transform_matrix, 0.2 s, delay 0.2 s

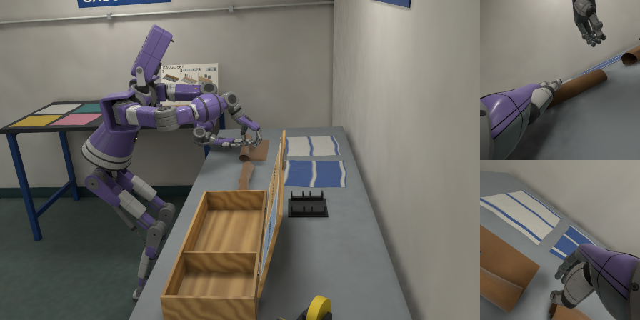R 641 -195 963, -11 0 -99, 99 1 -11, 22, tips 15 28 124, 21 65 126, 4 65 126, -13 66 121. L 555 -26 833, 53 -12 -84, -85 -9 -52, 30, tips 55 -104 75, 27 -143 97, 4 -153 102, -17 -147 95. Base. Camera 844 -2065 1628, -13 92 -37, 99 11 -6
right matrix: -0.008 0.994 -0.106 0.641 1.000 0.008 -0.004 -0.195 -0.003 -0.106 -0.994 0.963; gripper: 0.022; thumb: 0.015 0.028 0.124; index: 0.021 0.065 0.126; middle: 0.004 0.065 0.126; ring: -0.013 0.066 0.121
left matrix: 0.012 -0.846 0.532 0.555 -0.988 -0.092 -0.124 -0.026 0.154 -0.524 -0.837 0.833; gripper: 0.030; thumb: 0.055 -0.104 0.075; index: 0.027 -0.143 0.097; middle: 0.004 -0.153 0.102; ring: -0.017 -0.147 0.095
base: 0.000 0.000 0.000

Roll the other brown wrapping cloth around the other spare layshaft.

right matrix: -0.008 0.994 -0.107 0.642 1.000 0.008 -0.004 -0.195 -0.003 -0.107 -0.994 0.962; index: 0.021 0.066 0.126; middle: 0.004 0.066 0.125; ring: -0.012 0.066 0.122
left matrix: 0.010 -0.857 0.515 0.577 -0.987 -0.091 -0.133 -0.026 0.161 -0.507 -0.847 0.826; index: 0.026 -0.144 0.097; middle: 0.004 -0.154 0.102; ring: -0.018 -0.145 0.095
